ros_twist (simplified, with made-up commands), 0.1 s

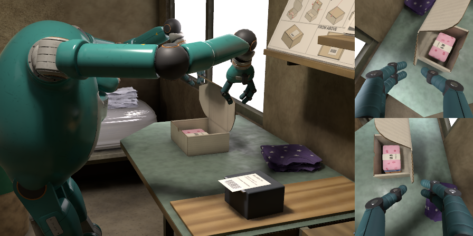R 586 -65 213, 5 49 -87, 98 12 13, 28, tips 0 -23 146, 12 22 147, -12 22 147. L 500 263 212, 36 -33 -87, -80 -59 -11, 28, tips 0 23 145, 12 -22 146, -12 -22 146. Base. Camera 216 -1517 571, 11 96 -27, 99 -12 0

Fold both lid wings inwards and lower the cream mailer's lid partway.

right_twist: {linear: {x: -0.003, y: 0.065, z: -0.034}, angular: {x: 0.02, y: 0.07, z: -0.09}}
right_gripper: {position: 0.028}
right_thumb: {thumb_x: 0.000, thumb_y: 0.000, thumb_z: 0.000}
right_index: {index_x: 0.000, index_y: 0.000, index_z: 0.000}
right_middle: {middle_x: 0.000, middle_y: 0.000, middle_z: 0.000}
left_twist: {linear: {x: 0.035, y: -0.043, z: -0.029}, angular: {x: 0.10, y: -0.04, z: -0.24}}
left_gripper: {position: 0.029}
left_thumb: {thumb_x: 0.000, thumb_y: 0.000, thumb_z: 0.000}
left_index: {index_x: 0.000, index_y: 0.000, index_z: 0.000}
left_middle: {middle_x: 0.000, middle_y: 0.000, middle_z: 0.000}
cmd_vel: {linear: {x: 0.000, y: 0.000}, angular: {z: 0.00}}
